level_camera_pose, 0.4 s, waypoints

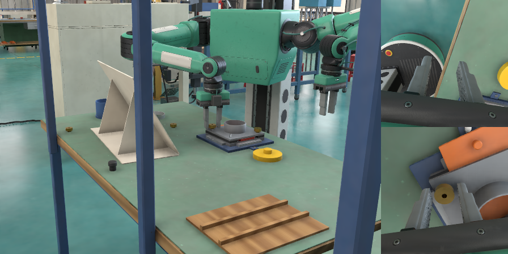R 82 426 1504, 0 100 0, 95 0 31, 35. L 452 343 1386, -1 100 2, -79 0 -61, 35. Base. Camera 1262, 0 28 96, 100 -1 0
R520607626500600500595500531035 L613586596499600502421500439035 B500500500

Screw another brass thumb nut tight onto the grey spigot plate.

R521607626500600500592500539000
